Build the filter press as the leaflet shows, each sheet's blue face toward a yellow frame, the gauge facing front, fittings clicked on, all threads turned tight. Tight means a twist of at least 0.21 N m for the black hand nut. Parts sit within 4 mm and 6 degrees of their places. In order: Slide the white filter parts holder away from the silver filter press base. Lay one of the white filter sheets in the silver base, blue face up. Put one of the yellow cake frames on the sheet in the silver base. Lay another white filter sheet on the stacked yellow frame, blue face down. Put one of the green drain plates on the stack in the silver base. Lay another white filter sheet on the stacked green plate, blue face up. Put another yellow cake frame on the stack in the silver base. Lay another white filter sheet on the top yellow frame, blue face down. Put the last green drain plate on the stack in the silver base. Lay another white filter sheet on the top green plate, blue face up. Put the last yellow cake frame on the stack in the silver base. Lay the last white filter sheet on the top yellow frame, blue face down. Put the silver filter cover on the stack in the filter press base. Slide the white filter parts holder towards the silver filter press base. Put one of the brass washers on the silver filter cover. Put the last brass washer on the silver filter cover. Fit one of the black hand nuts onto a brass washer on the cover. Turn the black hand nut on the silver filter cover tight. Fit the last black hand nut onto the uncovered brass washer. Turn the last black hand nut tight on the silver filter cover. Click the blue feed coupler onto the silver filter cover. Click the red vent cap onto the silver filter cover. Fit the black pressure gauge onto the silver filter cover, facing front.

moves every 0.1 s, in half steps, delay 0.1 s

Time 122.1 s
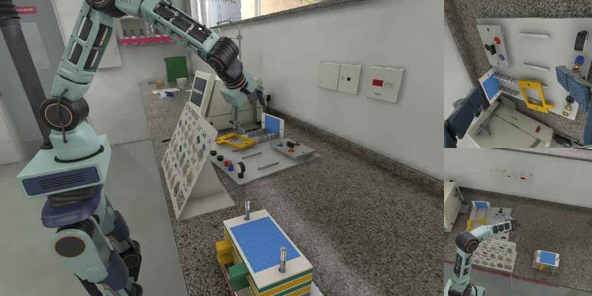C524 R524566462532580550432557453118e427468447

R485546619488504514500
R485546617486502512500
R484546613484500512500
R482548613482500514500
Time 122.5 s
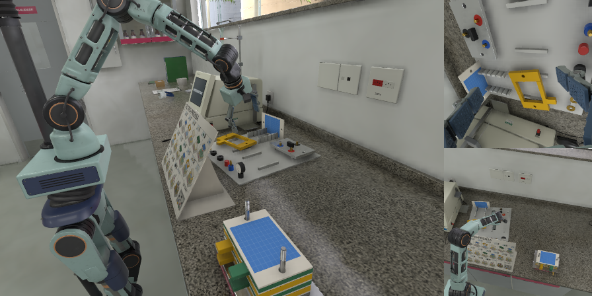C524 R521576488524588541426544450118e428472463

R482550613480500513500
R482554611478498513500
R482560609476498515500
R483572601471498516500e518598600
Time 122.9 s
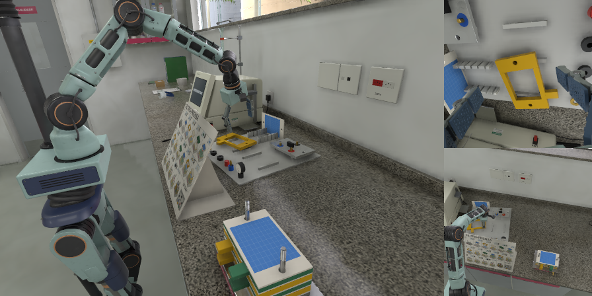C524 R517585510516594529423530444118e429480477

R487580589467498517500
R490572567469498516500
R494558544476498511500
R497534522487498506500
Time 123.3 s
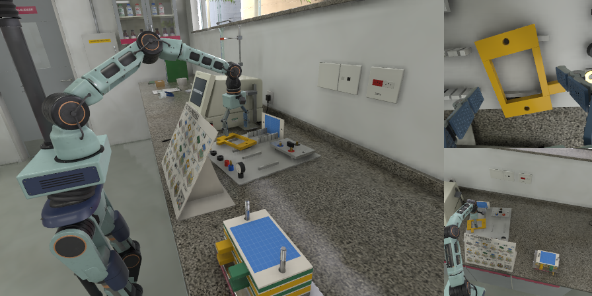C524 R514601530502600505421505439118e434505496

hold
R502498500
hold
R502502502
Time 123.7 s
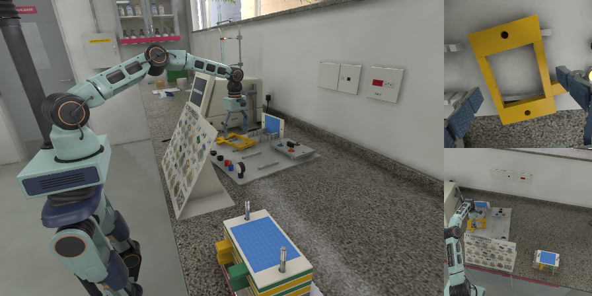C524 R514606533499600499422499438118e437513498

R502518500
R502536498
R502542498
R500534500
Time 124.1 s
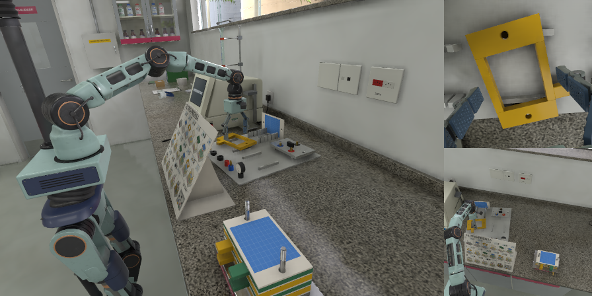C524 R514610533500600500422499438118e437515498

R500518500
hold
hold
R500498500500500500480
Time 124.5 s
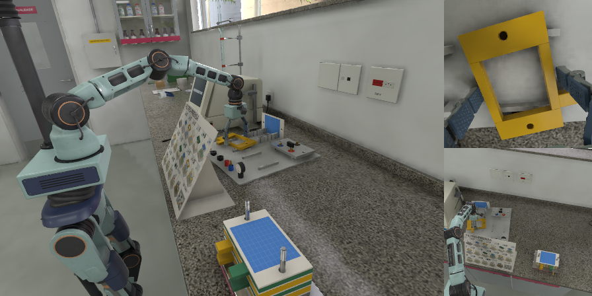C524 R514614532500600500422499438118e438518498

hold
R500500500
hold
hold
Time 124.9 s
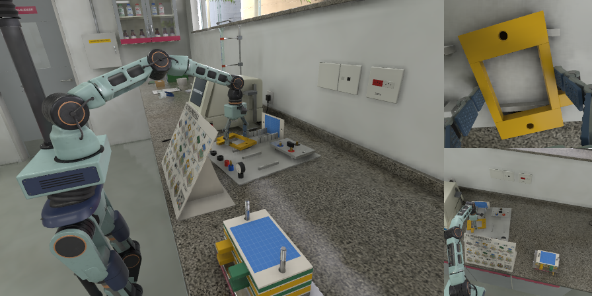C524 R514614533500600500422500438110e438518498

hold
hold
hold
R501472494
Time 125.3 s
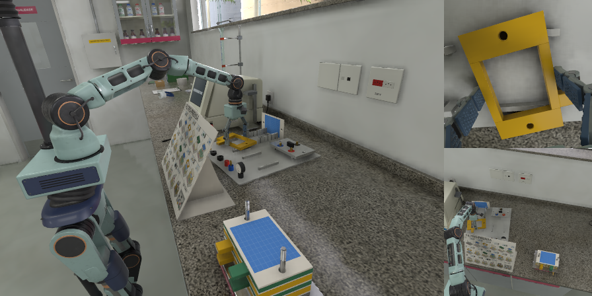C524 R514614533500600500422500438109e438517498

R502440486502498502500
R507414465501494506500
R511406439501492510500
R513408423501492510500
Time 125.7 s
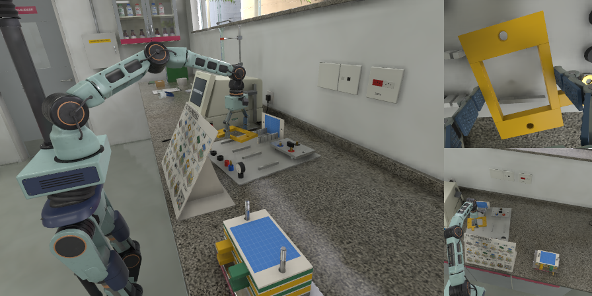C524 R515601527497600500424498435109e438511495

R515414411501494510500
R516422403499494508500
R517430397499496508500
R515436395499496508500e513474455
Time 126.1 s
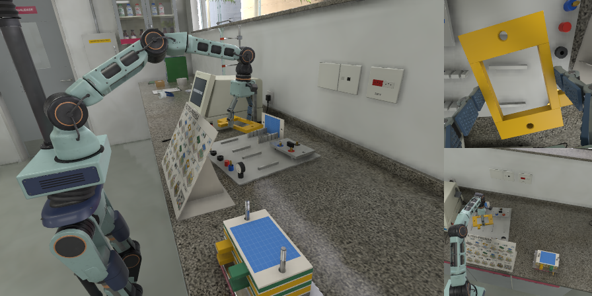C524 R519581504489599500427493432109e442499482

R516438393499496506500e513478455
R514442391499498506500
R514446391
R514446389497498504500
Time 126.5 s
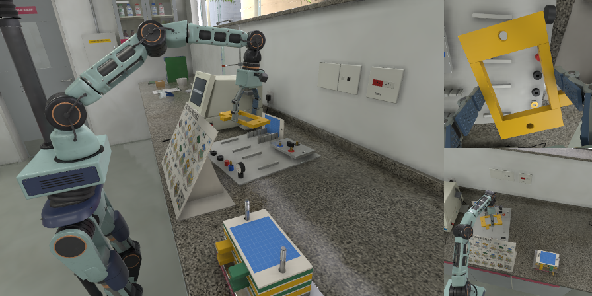C524 R522568480486599500429490430109e445494471

R512448391
R510450390500500502500
R508448388500502502500
R506452390
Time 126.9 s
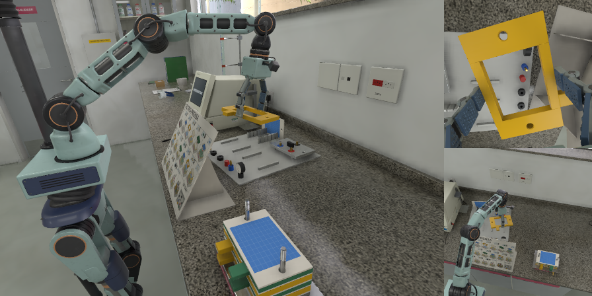C524 R524558459484599500430488430109e447492462

R506456390500502500500
R503456385
R501460381500504498500
R497466382501506496500
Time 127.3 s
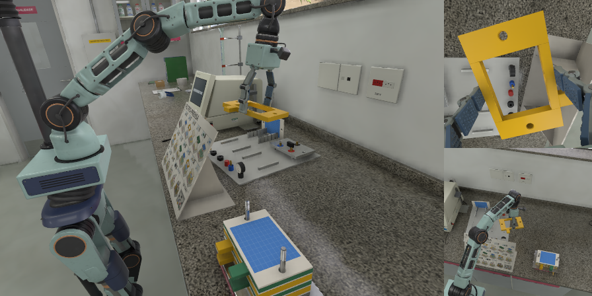C524 R525547430485599501428489431109e451491445

R495472380499506496500
R491480381499506496500
R487490379501508496500
R483500382501510494500
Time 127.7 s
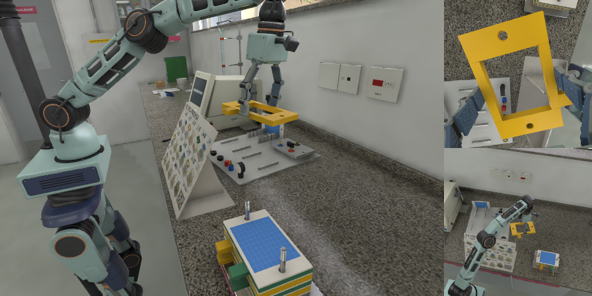C524 R524543407487599502425491434109e451491434

R477510383499512494500e492494458
R470522388499512496500e487492468
R461534391499514496500e484486469
R454546396499518496500
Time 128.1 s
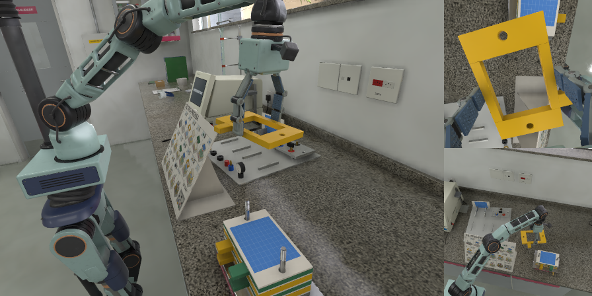C524 R517548378492600503418495443109e448489422

R451554406497518495500
R446562411495520495500
R445566417495520495500
R443570421497520495500
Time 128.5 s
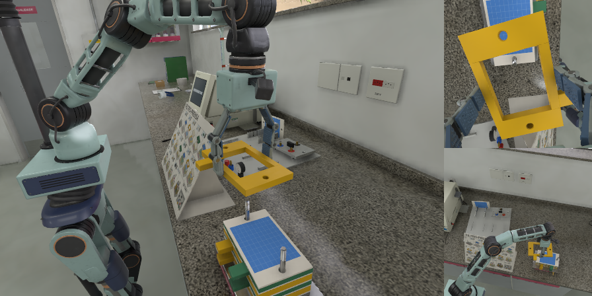C524 R507559360496600502411497454109e445487418

R444570423497520495500
R454558439497516495500
R464544454496512497500
R481522475498508498500
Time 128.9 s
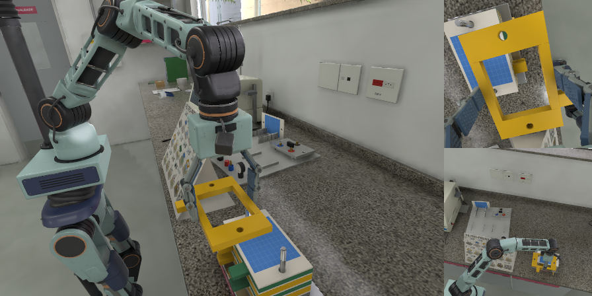C524 R495574344500600501405500467109e443487412

hold
hold
hold
R528500500500498502500
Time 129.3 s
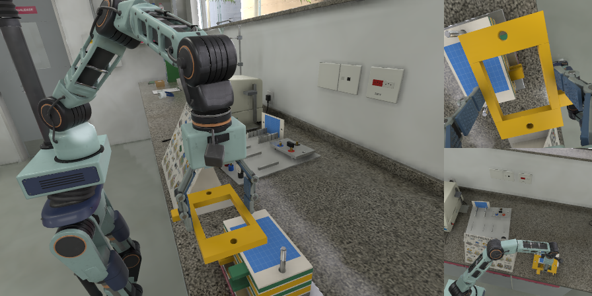C524 R494575343500600500405500469109e443487412

R556502502
R572504502
R573502500498500500500
R563500499
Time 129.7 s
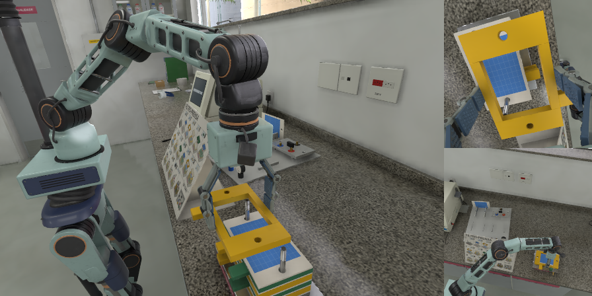C524 R506575344499600500405499468109e447494409

R548504501
R526510502
R510516501
R502520500
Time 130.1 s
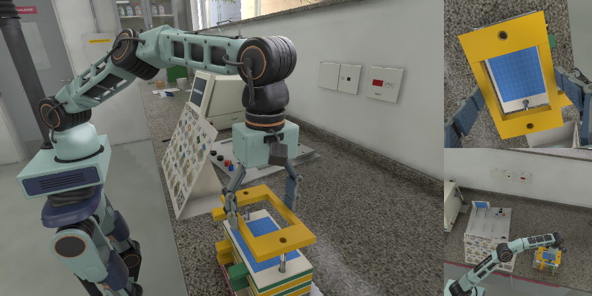C524 R515577344499600500405499468109e451504404

R500526500
R500542500
R500552500
R500550500
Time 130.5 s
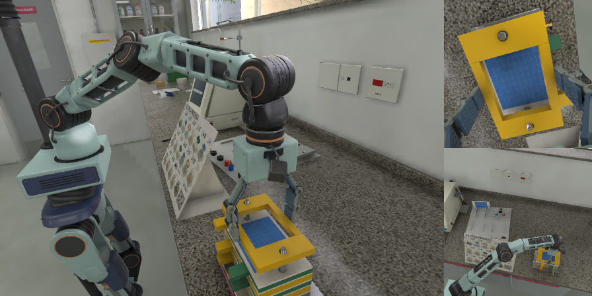C524 R515585344499600500405499468109e452506404

R500536500
R500518500
hold
hold
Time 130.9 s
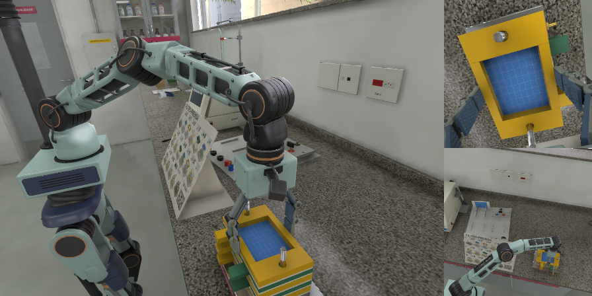C524 R515591344499600499405499468109e453508404

R500504500500500500512
hold
hold
hold
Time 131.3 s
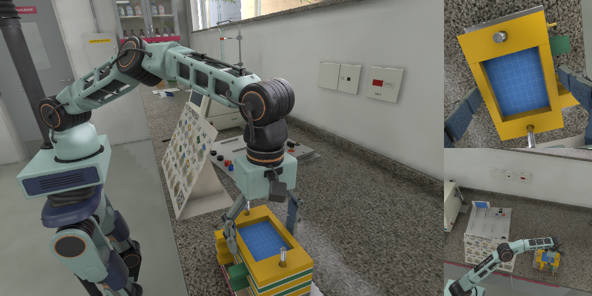C524 R515592344499600499405499468121e454509404

R500480500
R500448500
R504424517502500498500e494474513
R513420550505500497500e493460533
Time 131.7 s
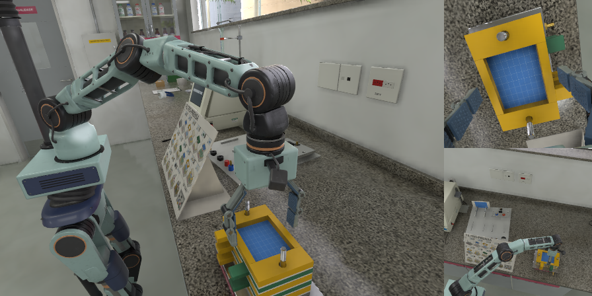C524 R515585344499600500405499468121e453507404

R524436584505500495500
R531460606505498495500
R536480616505498495500
R537494619505498495500
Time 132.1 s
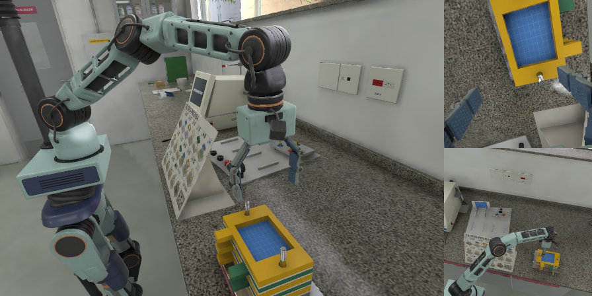C524 R521573363504600503406505467121e451496415

R537498619507498495460
R537500619507496495460
R537500621505496495460
R537502623503498494460
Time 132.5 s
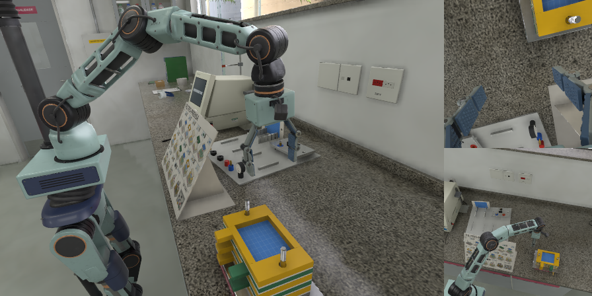C524 R530572393509599508407511465096e450489432

R535502620505498493460
R535502620505496493460e496494558
R535502618503496490460
R537504621503496490471
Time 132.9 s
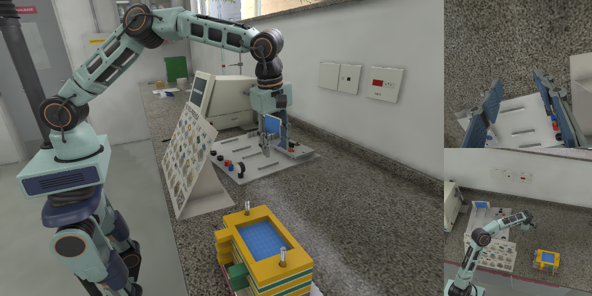C524 R538573420514598511408517464039e448487445

R535506618505498491500
R535508620505496491500
R533508618504496488500
R533506618504498488500
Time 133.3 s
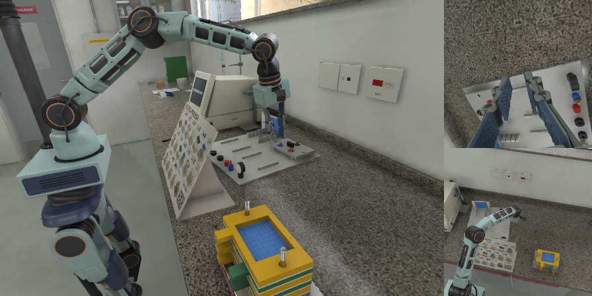C524 R546574446521597514411525462024e447488455

R533508622506498489500
R533508618504496488500
R533506618504496486500
R533506622506498487500
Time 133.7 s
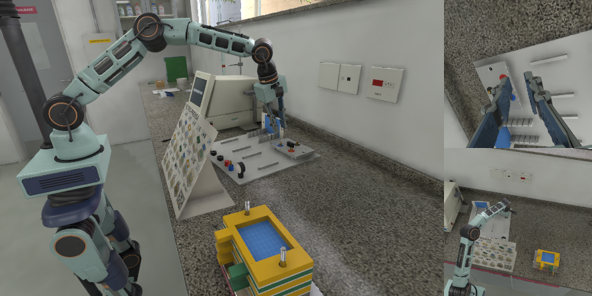C524 R552576470528595517414532461024e447491462

R533510618506498487500
R535514618504498484500e501538549
R538522617505498482500e503544549
R542530611507498479500e506548541
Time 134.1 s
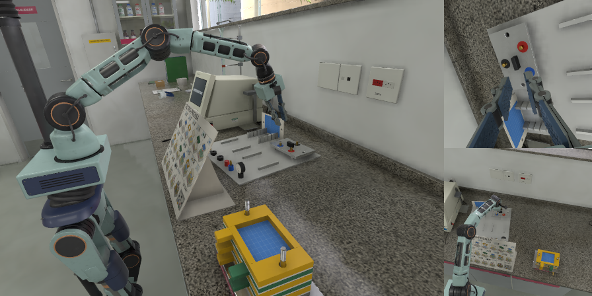C524 R561579499539590521419544461024e448501475

R543536593509498479500
R538538570507500483500
R528528542506500489500
R512512516
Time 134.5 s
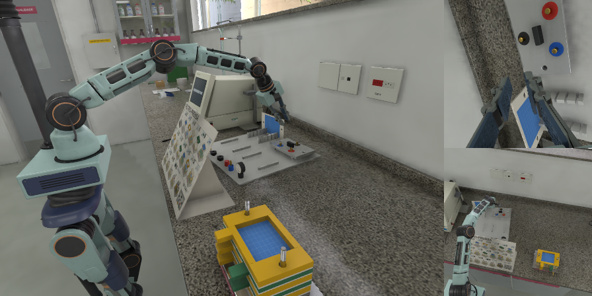C524 R568586515548584525425554462024e449510479

R504500499503500496500
R500498498500500498500
hold
hold
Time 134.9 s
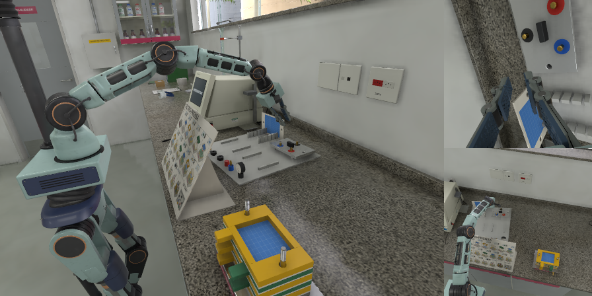C524 R569586516550583526426556463024e450512480

B500502500
B500506500
B500512500
B500518500
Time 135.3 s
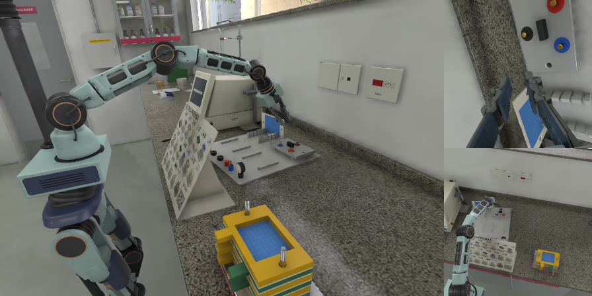C524 R568587518550583526426556463024e449512482

B500524500
B500528500
B500532500
B500533500
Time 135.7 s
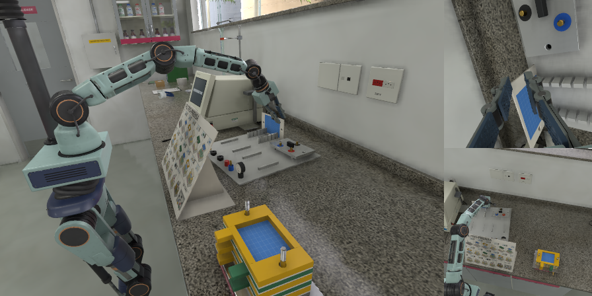C524 R565587528550583526426556462024e447512490

B500534500
B500534500
B500532500
B500530500
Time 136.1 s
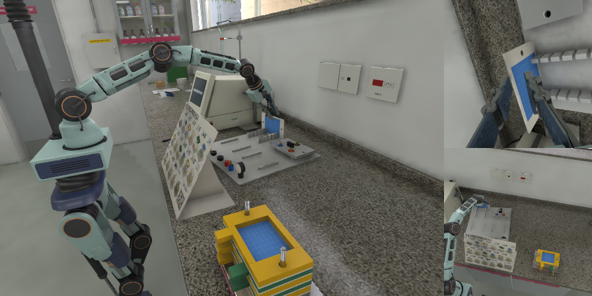C524 R560587542550583525426556462024e442512504

B500526500
B500521500
B500516500
B500509500
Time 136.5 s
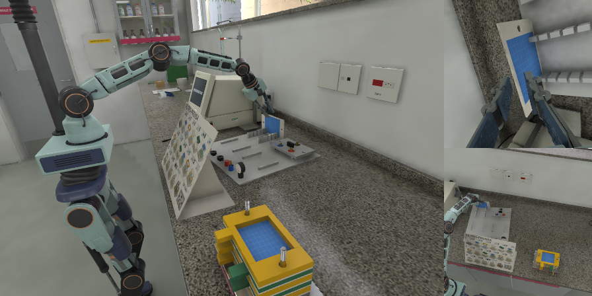C524 R557587553550583525426556462024e438512516

hold
hold
R500500498
hold
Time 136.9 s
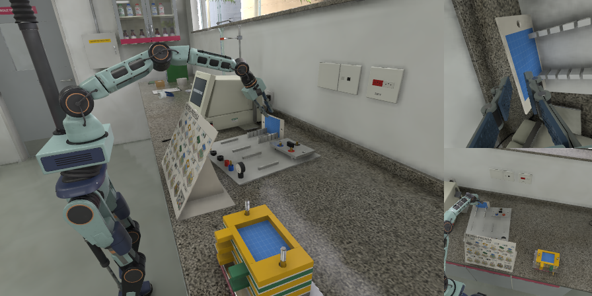C524 R556587554550583525426556462024e437512518

hold
hold
R510516503
R519532507
R521538507
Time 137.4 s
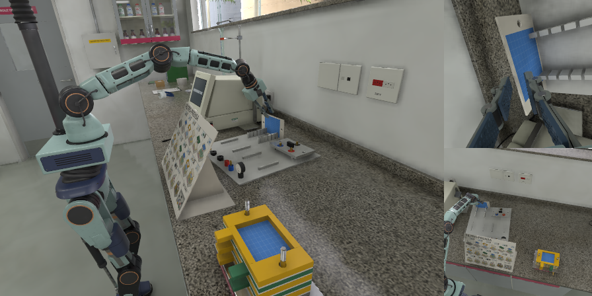C524 R558589554550583525426556462024e438513517

R517528509
R509516505
hold
hold
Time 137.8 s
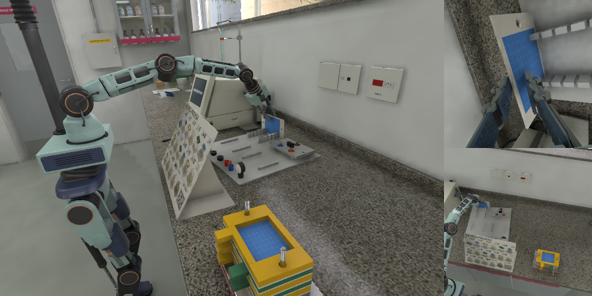C524 R561594556549583525426556462024e442523516

R500498500500500500486
hold
hold
hold
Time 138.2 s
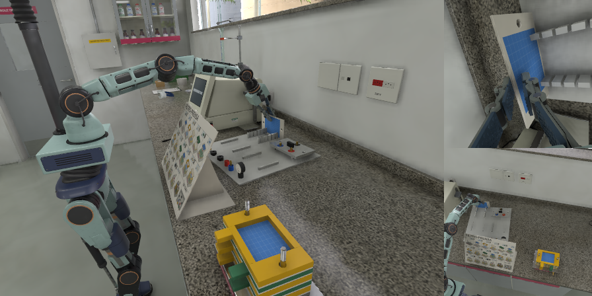C524 R560594556549583525426555462014e442523516

R502502502500500498500
hold
R504502503500500498496
hold
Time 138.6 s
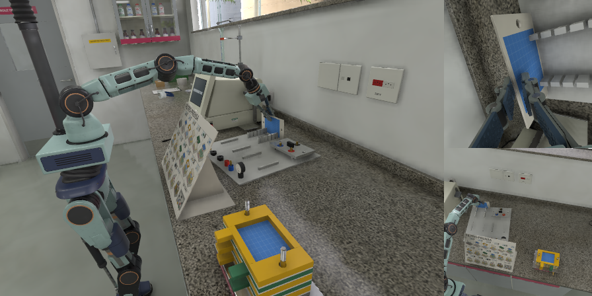C524 R560594556549583525426555462013e442523516

hold
hold
hold
R508500503
R509496505
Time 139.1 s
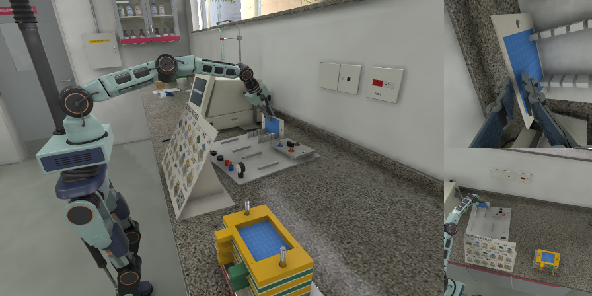C524 R560594556549584525426555462013e442523516

R509484505
R510470503
R508462503
R506466501
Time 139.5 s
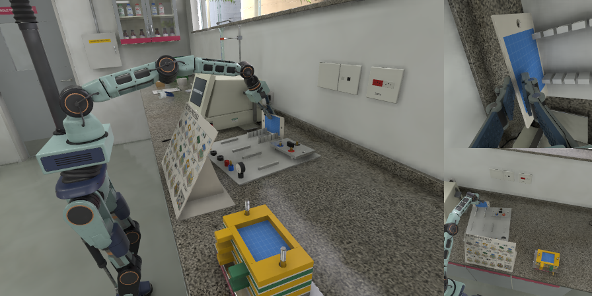C524 R561590556548584525425554461013e443524515

R508478503
hold
hold
R506498501
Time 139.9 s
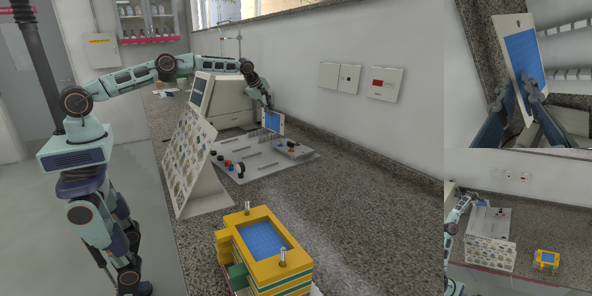C524 R561587556548584525425554462013e443523515

hold
hold
R506496501
R506492501
hold
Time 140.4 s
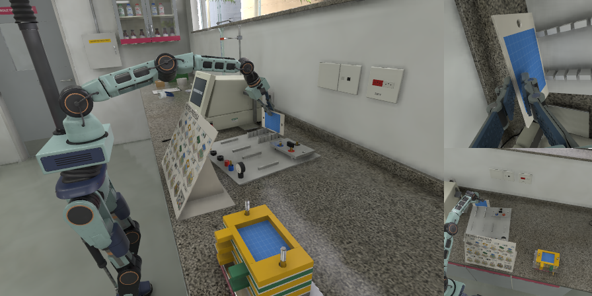C524 R561587556548584525425554462013e442522515

hold
hold
R506494503
hold
R506494501
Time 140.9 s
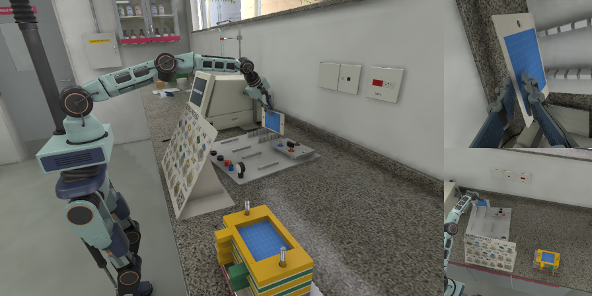C524 R561586556549584525425555462012e443522515

hold
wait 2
R504496501503500496494
R504496501503500496494
R504496503500500498494
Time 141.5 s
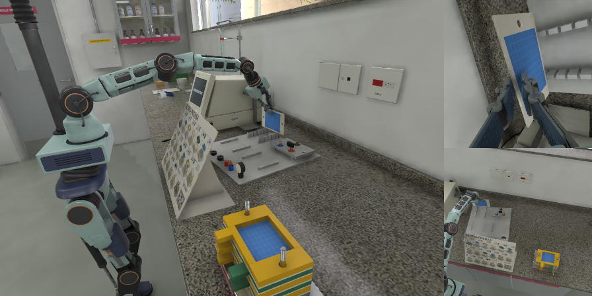C524 R561586556549584525426555462012e442522515

hold
hold
hold
hold
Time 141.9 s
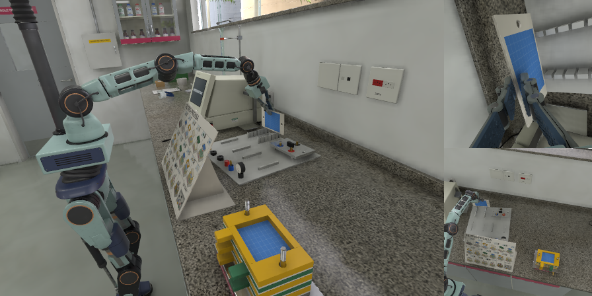C524 R560586556547585524425553461011e443522514

hold
R506496503
R502496500
R500498500
R498498500
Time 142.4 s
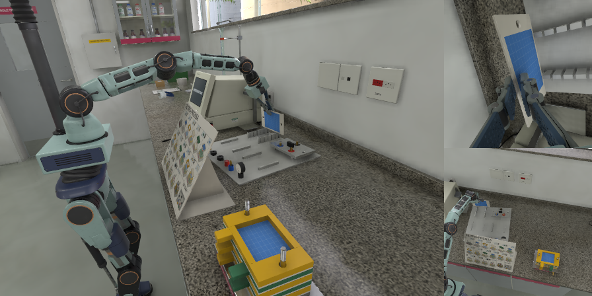C524 R559586555548584524425554461010e441519516

hold
hold
hold
R502490500
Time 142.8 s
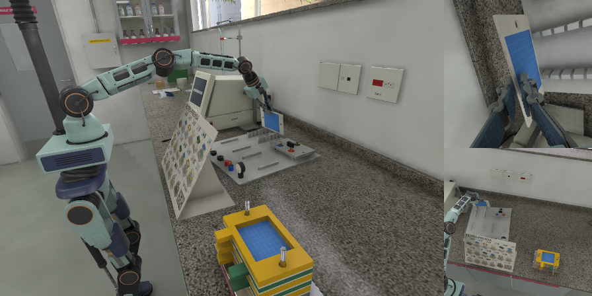C524 R558586555548584524425554461009e440517516

R496482499
R492468497
R487456490503500496500
R472442470508502497500
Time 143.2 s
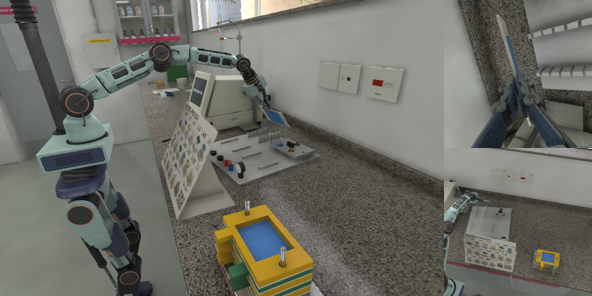C524 R557582554549583525426555462003e438512517

R457432449513502496500
R446432427517502496500
R444440413516502498500
R448452401516502498500e454414429
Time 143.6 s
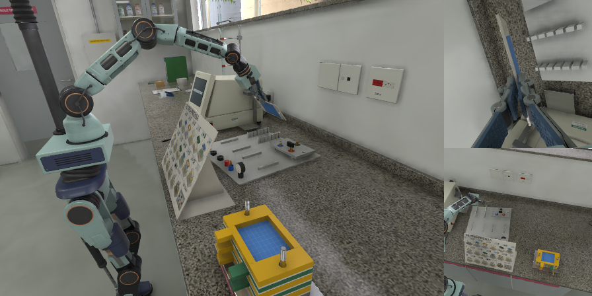C524 R546566538553578534427562471003e426484506

R451460394514504498500e458430425
R453466390512504498500e459440423
R452470386513504496500e458448425
R454472388511504494500
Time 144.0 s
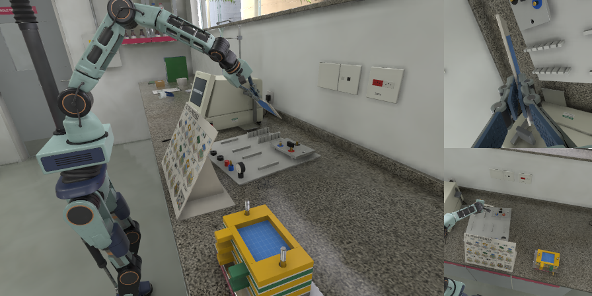C524 R536558517556573539429567478003e418472493

R452470388509504491500
R449470390509504491500
R451472390509506491500
R450474388510506487500
